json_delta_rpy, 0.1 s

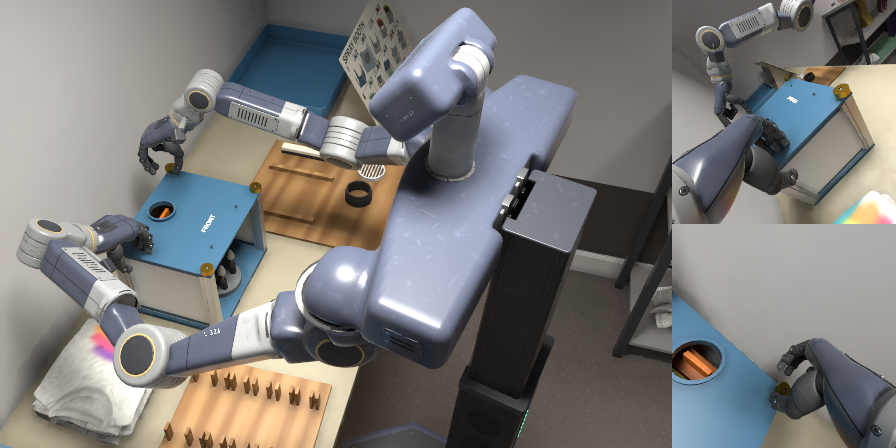R 710 -125 1014, 0 0 -100, 94 34 0, 35, tips 16 22 124, 24 72 125, 6 72 126, -10 40 66, -21 39 60. L 601 104 1006, 0 -22 -97, 7 97 -22, 34, tips 15 -22 124, 21 -72 125, 4 -72 125, -12 -72 121, -27 -73 109. Base. Camera -188 720 2055, 34 -61 -72, -87 -48 0

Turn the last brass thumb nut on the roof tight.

{"right": {"position": {"x": -0.6, "y": -1.7, "z": 0.3}, "rotation": {"roll": 0.0, "pitch": -0.1, "yaw": 1.9}, "grip": 0.34, "thumb": {"thumb_x": -1.1, "thumb_y": -0.5, "thumb_z": 0.4}}}
